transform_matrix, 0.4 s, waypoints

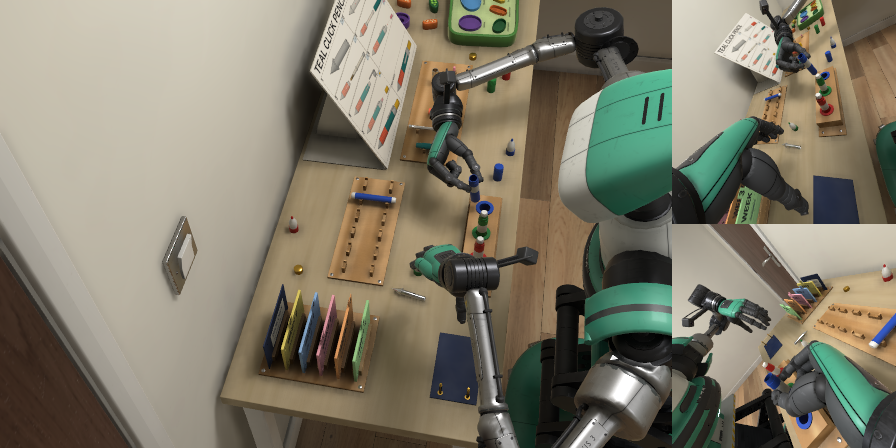R 377 -178 123, -75 62 -22, 66 73 -20, 6, tips 16 30 124, 15 59 126, 7 45 64, -10 43 57, -21 42 52. L 389 86 137, 0 0 -100, -49 87 0, 96, tips 15 12 123, 21 -106 124, 4 -106 125, -13 -107 122, -28 -104 102. Base. Camera 352 859 1298, 18 -60 -78, -98 -21 -6
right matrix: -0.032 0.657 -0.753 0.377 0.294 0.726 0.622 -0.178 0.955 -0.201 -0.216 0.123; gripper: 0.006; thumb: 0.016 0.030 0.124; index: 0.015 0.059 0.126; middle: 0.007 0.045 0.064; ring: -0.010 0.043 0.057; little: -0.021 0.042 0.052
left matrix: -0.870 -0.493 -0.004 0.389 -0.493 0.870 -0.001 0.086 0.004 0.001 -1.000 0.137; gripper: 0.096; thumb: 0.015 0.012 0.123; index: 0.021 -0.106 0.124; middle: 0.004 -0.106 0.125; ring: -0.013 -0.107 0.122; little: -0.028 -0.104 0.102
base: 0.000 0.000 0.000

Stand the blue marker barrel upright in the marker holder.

right matrix: -0.108 0.521 -0.847 0.355 0.113 0.853 0.510 -0.189 0.988 -0.041 -0.151 0.117; gripper: 0.000; thumb: 0.017 0.039 0.122; index: 0.017 0.051 0.123; middle: 0.007 0.045 0.063; little: -0.021 0.041 0.052
